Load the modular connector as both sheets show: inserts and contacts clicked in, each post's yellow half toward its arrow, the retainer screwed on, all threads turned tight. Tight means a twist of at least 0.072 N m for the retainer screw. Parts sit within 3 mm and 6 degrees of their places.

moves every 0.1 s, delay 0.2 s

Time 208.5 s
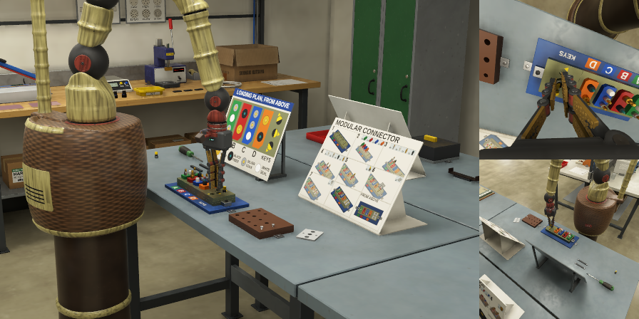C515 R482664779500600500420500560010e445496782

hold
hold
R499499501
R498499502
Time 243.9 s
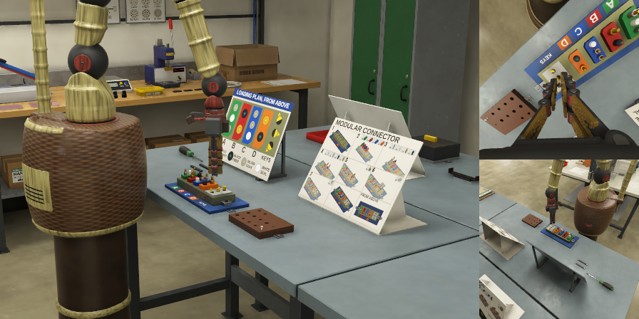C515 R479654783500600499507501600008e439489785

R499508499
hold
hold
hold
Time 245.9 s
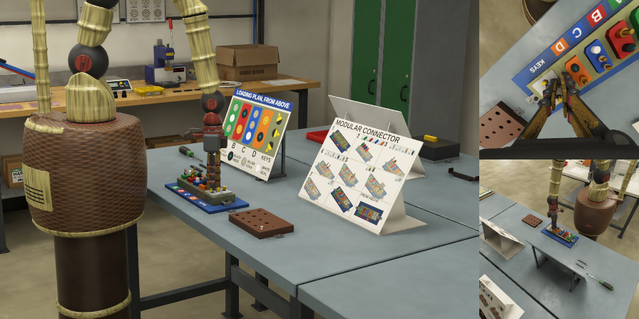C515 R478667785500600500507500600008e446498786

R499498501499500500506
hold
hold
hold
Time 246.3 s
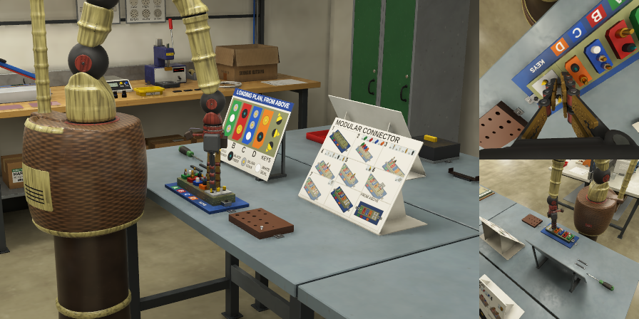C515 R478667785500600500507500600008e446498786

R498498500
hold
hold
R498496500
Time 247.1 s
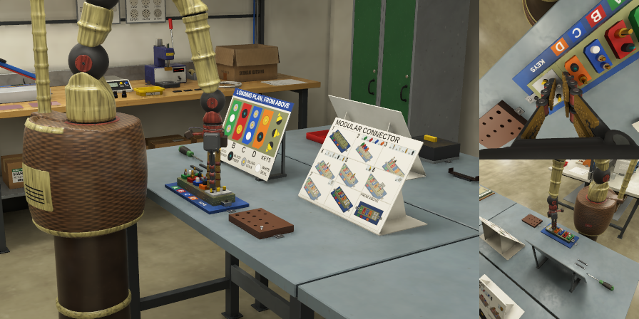C515 R478666786500600499508501600014e446497786

R510474476500516500500
R517485463500520500500
R521498455500522500500
R524505451500523500500
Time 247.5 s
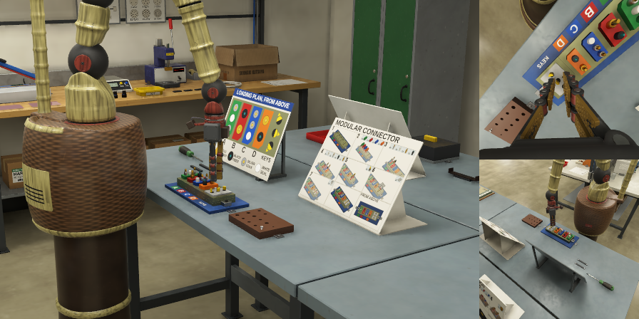C515 R480656781500600500522500598018e440490783

R524506451500523500500
R523506451499523500500
R523505451499523500500
R523505451499523499500
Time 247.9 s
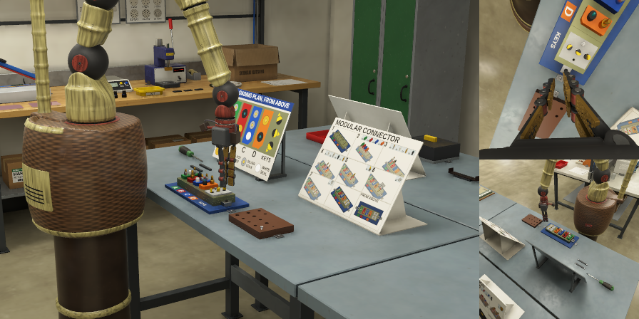C515 R490657762500600501552499586018e445494772

R523505450499523499500
R523505450498523500500
R524506451498522500500
R524506451499521500500
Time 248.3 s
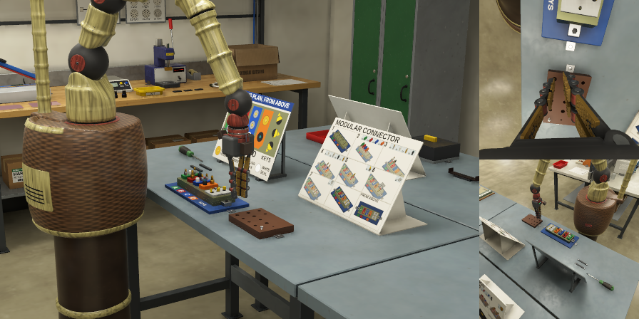C515 R501660741500600501577499564018e449501760

R523505452499520499500
R521504455499517499500
R518503461499514499500
R513502473499509499500
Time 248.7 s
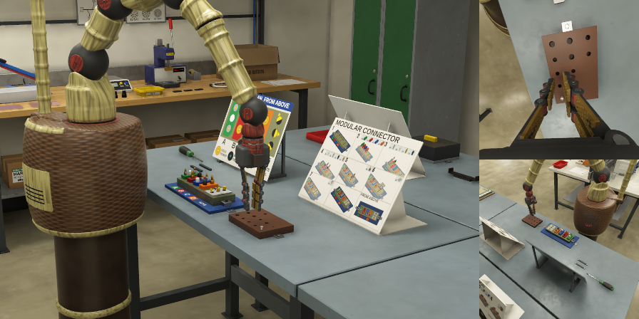C515 R511663721499600501592500538018e454510749

R507501483499505499500
R502499493499502500500
R500498498499501500500
hold
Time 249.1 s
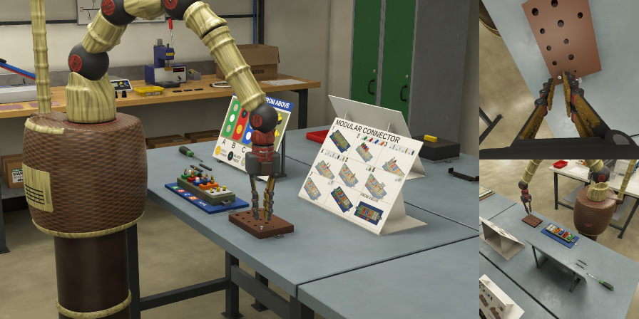C515 R517665709500600501597500524018e457516743

hold
R498502500
R499506500
R499512500
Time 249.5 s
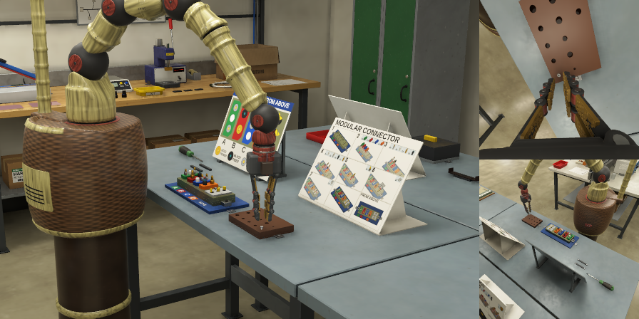C515 R518665708500600500597501523018e457517743

R500514500500500499500
R499513500
R498508500
R498503500
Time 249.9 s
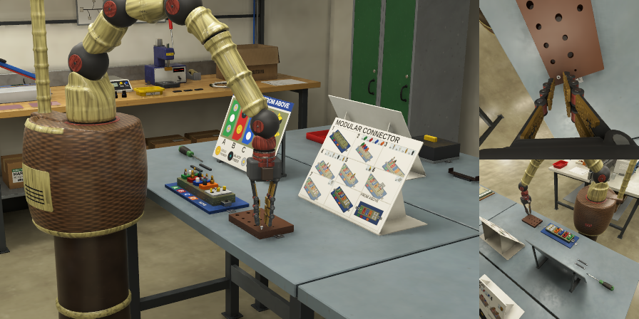C515 R518670708500600500597500523018e458520742

hold
hold
R499498500500500500482
hold
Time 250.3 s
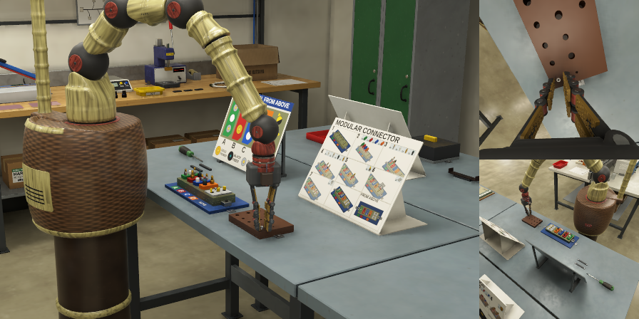C515 R518672708500600500597500523018e459522741

hold
hold
hold
hold
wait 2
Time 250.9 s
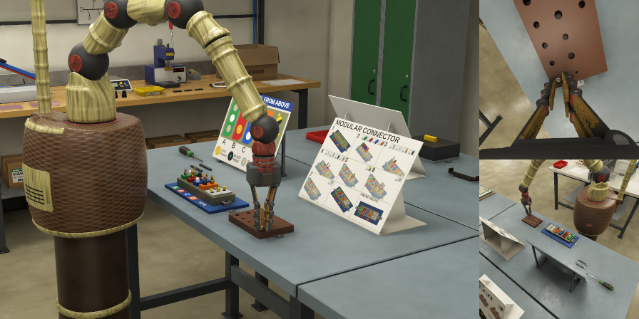C515 R518672708500600500597500523010e459522741

hold
hold
hold
hold
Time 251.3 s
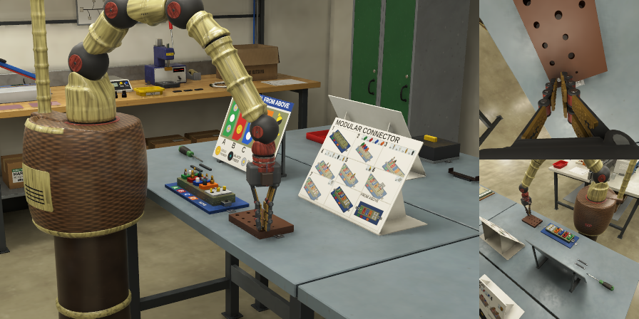C515 R518672708500600500597500523008e459522741

R498492500
R498485500
R498475501
R496470505
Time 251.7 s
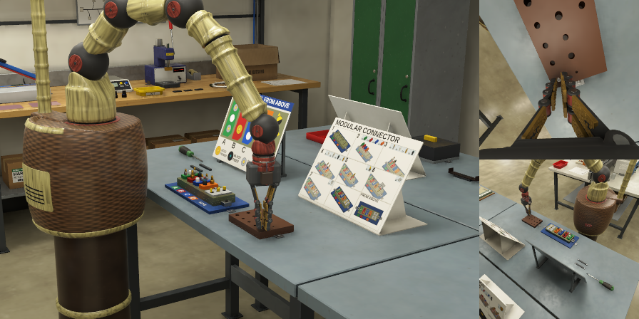C515 R518671708500600500597500523008e459521741

R490468519
R483472535
R477481547
R474489552
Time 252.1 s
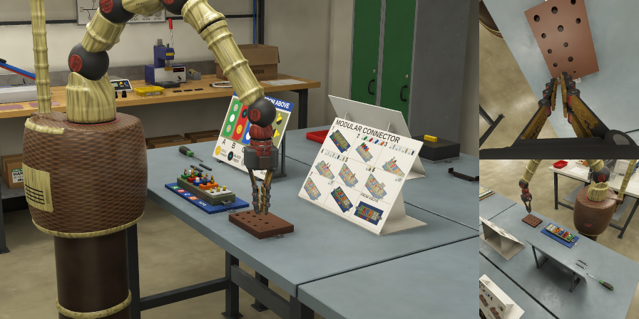C515 R515660713501600500597500523008e455512745

R473494553
R474494552
R474494552
R474494552
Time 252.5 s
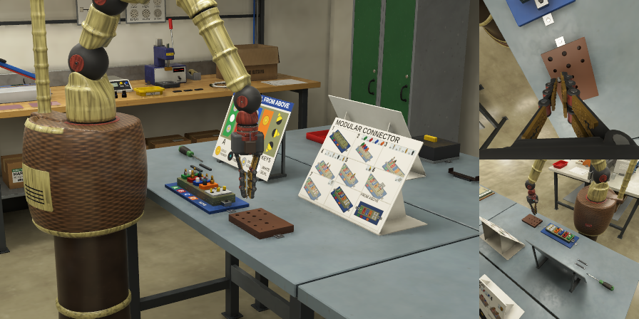C515 R505656734500600499597500523008e449501756

R473494553
R473494553
R473494553
R475497550
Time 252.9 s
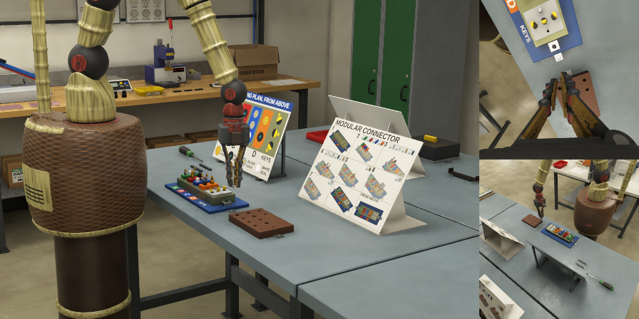C515 R495654756500600499597500523008e445494768

R481512537
R489527522
R494529509
R499520503
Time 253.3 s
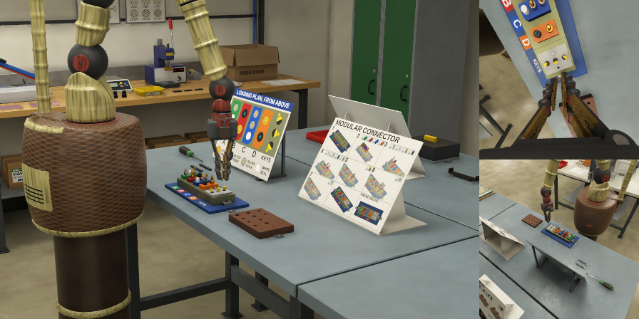C515 R486656774500600499597500523008e441491779

R499508500
hold
hold
hold
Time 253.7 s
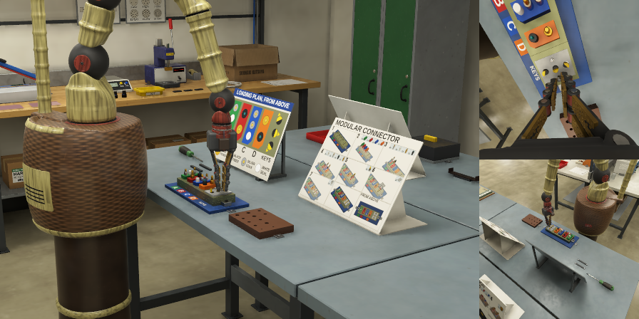C515 R485664775500600500597500523008e447497779

hold
R500500500
R500502501
R499503501
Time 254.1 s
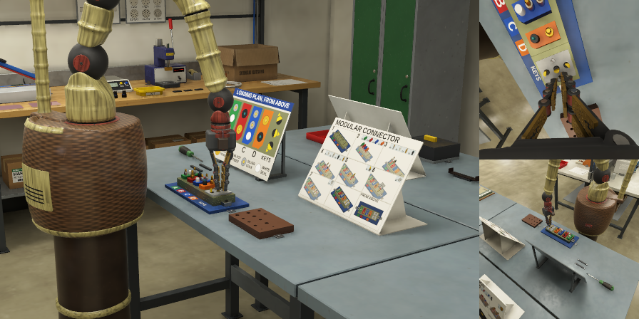C515 R485664775500600500597500523008e447497779

R499503501
R499503500
R499503500
R498503500
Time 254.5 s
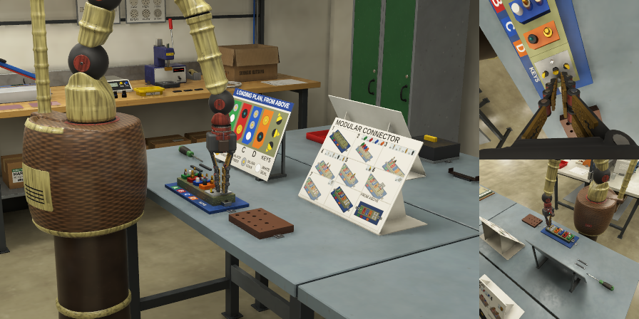C515 R485666776500600500597500523008e448498780

R498503500
R499498500
hold
hold
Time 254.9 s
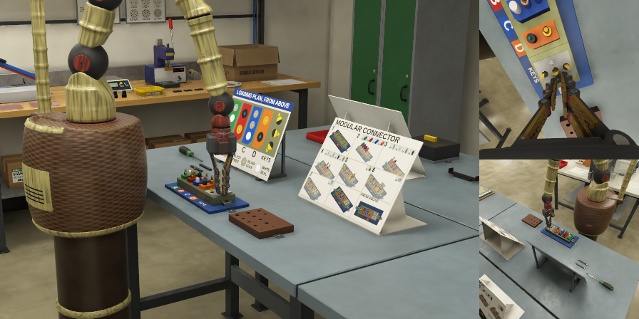C515 R485667775500600500597500523008e449499779

hold
hold
hold
R498498500500500500510
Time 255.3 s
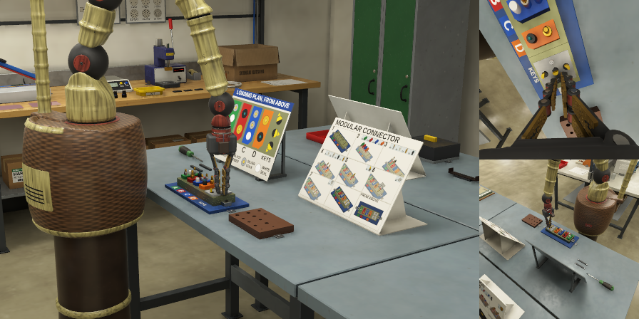C515 R485667775500600500597500523008e449499779

R498498500500500500506
hold
hold
hold
hold
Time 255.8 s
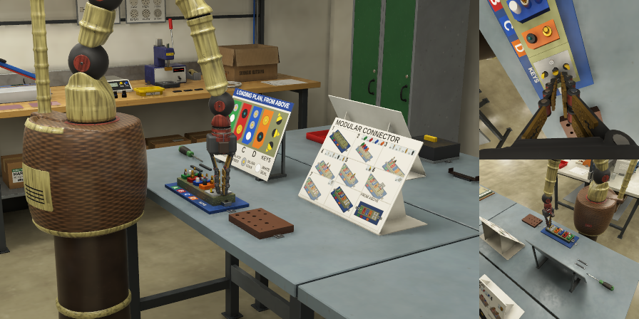C515 R485667775500600500597500523009e449499779

hold
hold
R499496500
R499492500500500499529
R499484500
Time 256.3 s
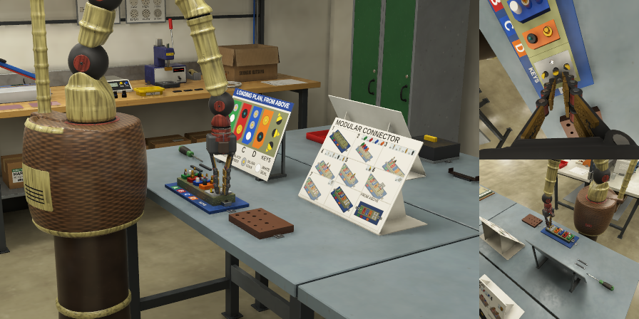C515 R485667775500600500597500523014e449499779

R498476502500499500500
R496468512499499500500
R492466525499498500500
R488477541498497499500
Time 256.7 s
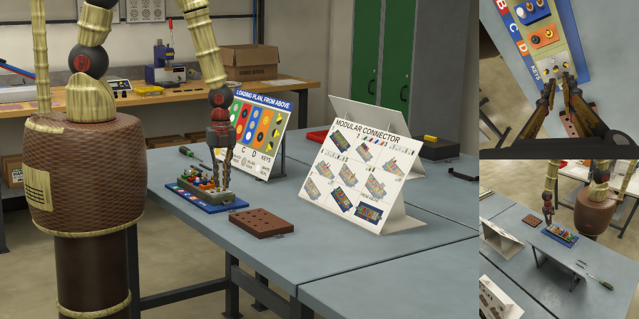C515 R485660776500600500597500524014e445495780

R485491551498497499500
R484501556498497500500
R485504556499497500500
R485504556499497499500
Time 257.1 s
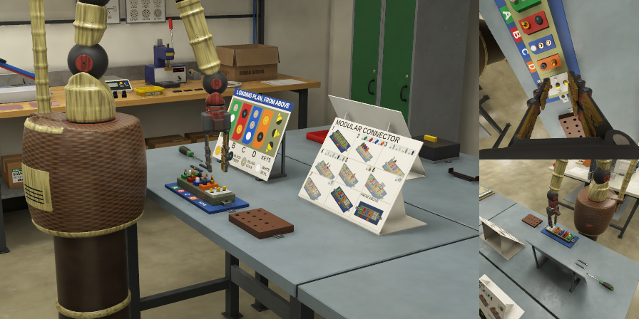C515 R480652793502600496596499527041e437487791

R484504556500497499500
R484503557500497499500
R484504557500497499500
R484504557499497499500
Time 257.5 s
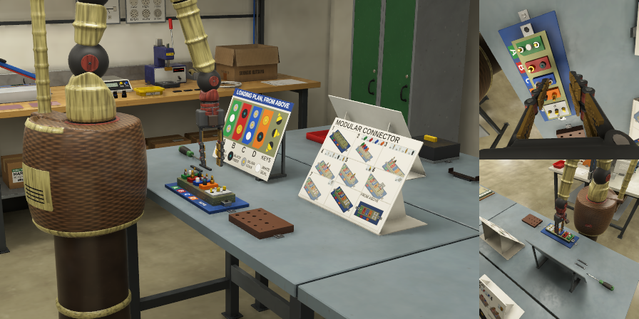C515 R475654817503600494595499531043e434489805

R484505556499497500500
R485504556499497500500
R485504556500497500500
R485504557500497499500
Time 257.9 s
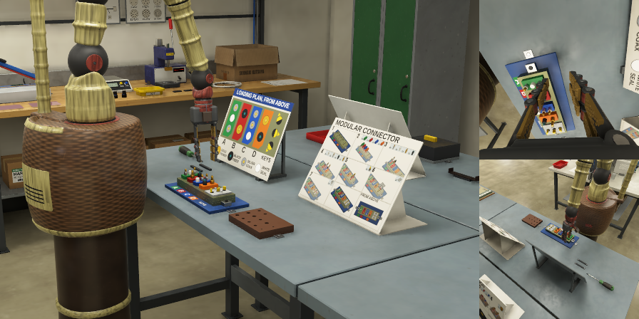C515 R468656840505599491594499535043e429491820

R484505556499497499500
R485504556499497500500
R485504556499497500500
R486504557500497500500
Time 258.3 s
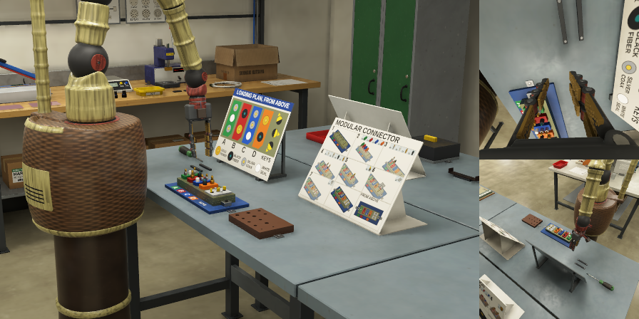C515 R462658863507599489592498539043e424496834

R485504556499497500500
R485504555499497500500
R486504555499497500500
R486504555500497500500
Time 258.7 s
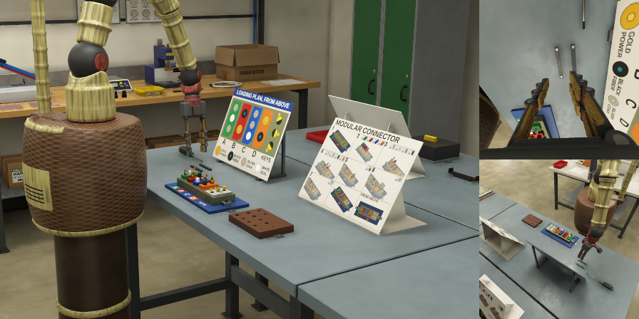C515 R456660887508599486590499543043e420502848

R486503555500497499500
R486503555499497499500
R486503555499497500500
R486503555500498500500
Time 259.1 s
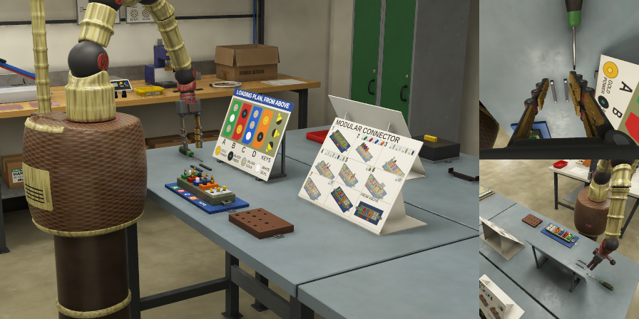C515 R449662910510598484588499547043e415510861

R486503554500498500500
R487502550500498500500
R489502544500498500500
R492501532
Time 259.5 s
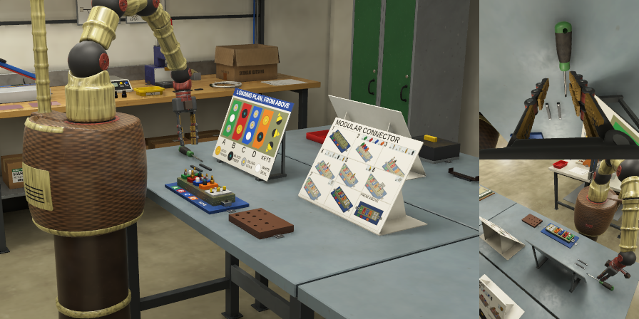C515 R443664934510598482587500550043e411520874

R495500519
R498498507
hold
R500498498
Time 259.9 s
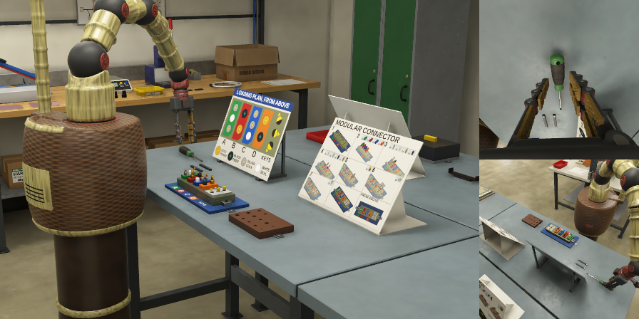C515 R440666946511598482586500551043e408529881

hold
hold
hold
R501498498
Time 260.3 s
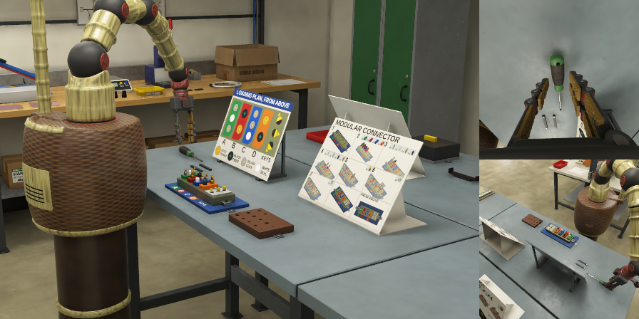C515 R440665946511598482586500551043e408529881

hold
hold
hold
R499503497500499500500
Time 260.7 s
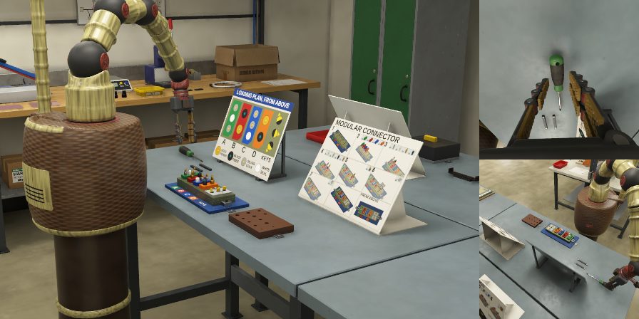C515 R440665946510598482586500551043e408529881

R498510497
R498517497
R499518498
R500517498
R500512499
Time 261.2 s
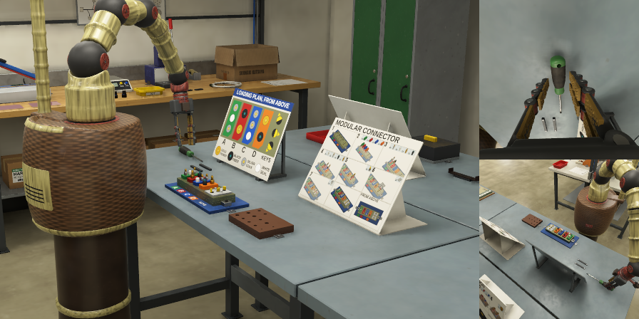C515 R440670946511598482586500552043e408532882

R500506498
hold
R500498498
hold
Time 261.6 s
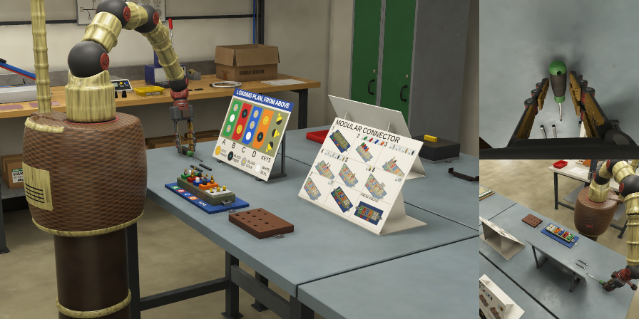C515 R440676946511598482586500552043e408536883

R500498498500500500460
R500498499500500500460
R500498499500500500460
hold
hold
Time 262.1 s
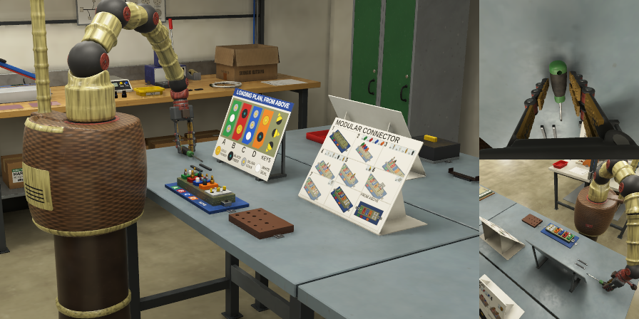C515 R440676945511598482586500552043e409536883

R500498498500500500463
hold
hold
hold
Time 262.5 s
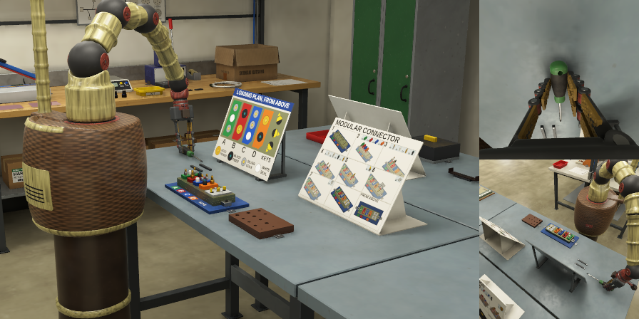C515 R440676946511598482586500552033e408536883

hold
hold
hold
R500493498
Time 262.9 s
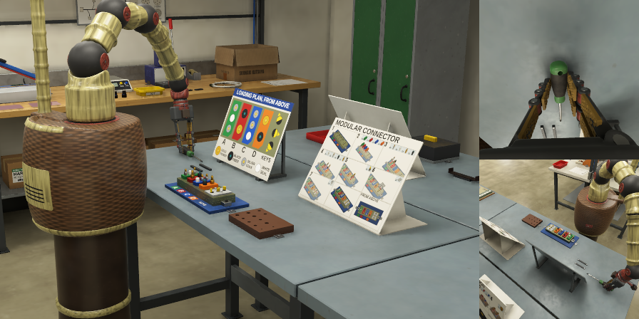C515 R440676946511598482586500552032e409536883

R500487498
R500478498501499500500
R500472494501498502500
R504466482501497504500
R508467466501496505500
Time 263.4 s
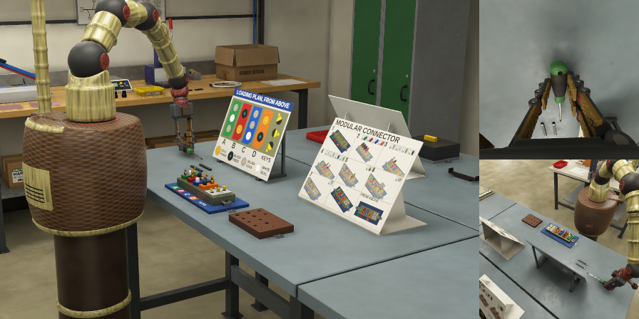C515 R440672945511598482585500552032e408533882

R511474452502495506500
R512483445502495506500
R512488443501496506500
R512489444501496506500
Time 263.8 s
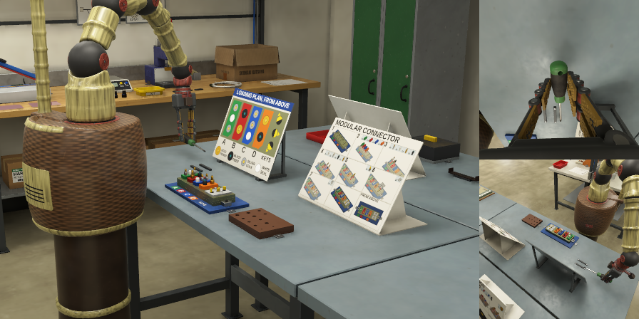C515 R442660934506599486582503557032e411517872

R512488444501495506500
R512488443502495506500
R513488443502495506500
R513488442502494506500
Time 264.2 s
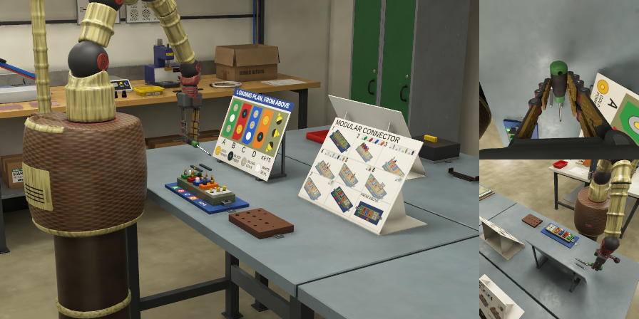C515 R448656911498599490577508563032e417506858

R513488443503494506500
R512488443503495506500
R512488444503495507500
R512488444503494507500
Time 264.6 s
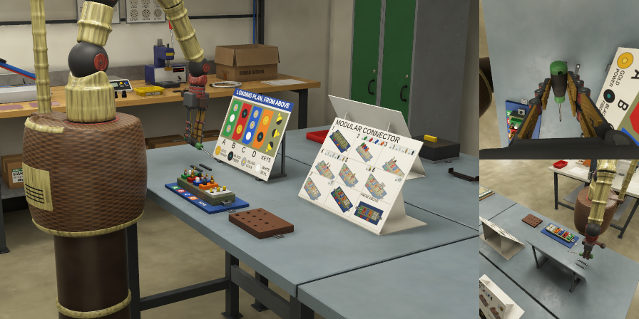C515 R454652888490599494571511569032e422497843

R512489444503494507500
R512488443503494506500
R513488443503495506500
R513488443504495506500
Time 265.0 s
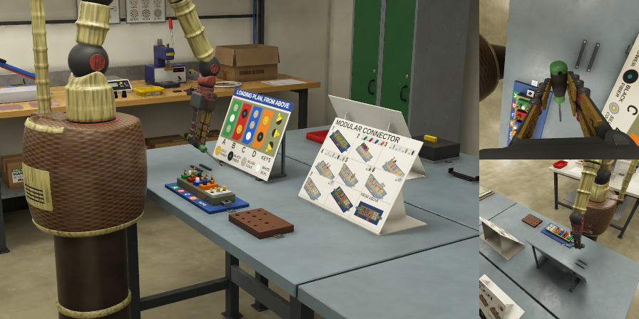C515 R459647865481598499564513575032e427492829

R512488444504494506500
R512488444504494506500
R512488444503494506500
R513488444503495506500
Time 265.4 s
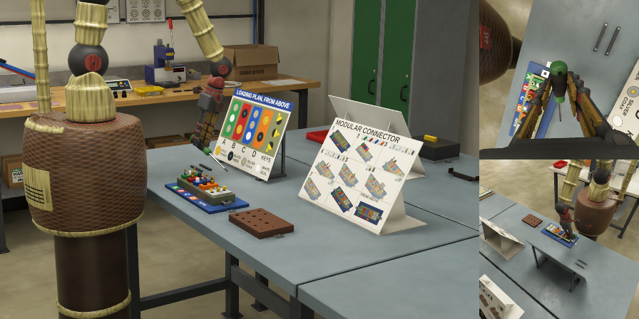C515 R465643842473596504557513581032e432488814

R513488445504495506500
R512489444504495506500
R512489444504495506500
R512488444504495506500
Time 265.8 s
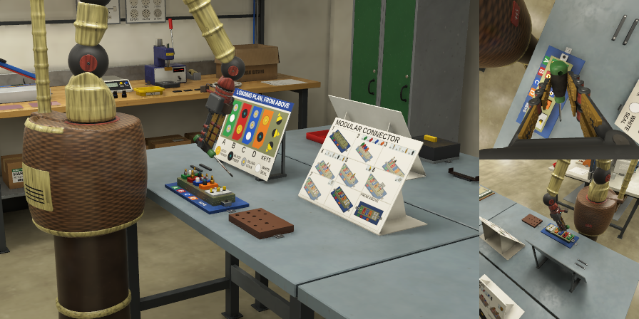C515 R470639819464593509550512586032e437488800

R513488444504495505500
R512488444504495505500
R512488444504495505500
R512488444504495505500
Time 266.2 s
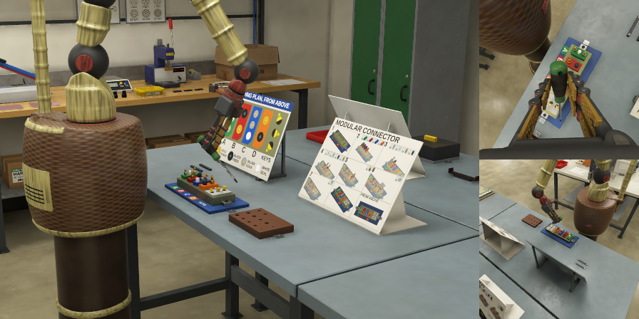C515 R476634796456589513544508590032e442490787

R513488444503496505500
R513489444503496505500
R512490444504496505500
R511495447505496505500
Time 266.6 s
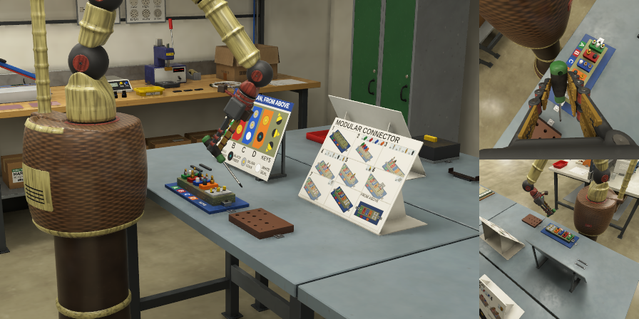C515 R481630773449584517538505592032e447494774

R507513463504497504500
R503530481502497503500
R500531495
R500520500500499500500
